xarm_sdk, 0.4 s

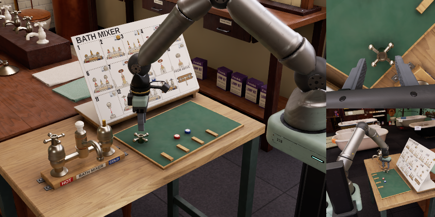R 386 -427 906, -1 0 -100, 68 73 0, 48. Base. Camera 1186 677 1680, -56 -69 -47, -77 64 -1
arm.set_servo_cartesian([385.9, -426.7, 906.0, -179.9, -0.4, 137.3])
arm.set_gripper_position(371)
base.move(0.0, 0.0, 0.0)

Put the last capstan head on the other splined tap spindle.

arm.set_servo_cartesian([392.1, -429.8, 886.4, -179.8, 0.1, 138.0])
base.move(0.1, -0.1, 0.0)
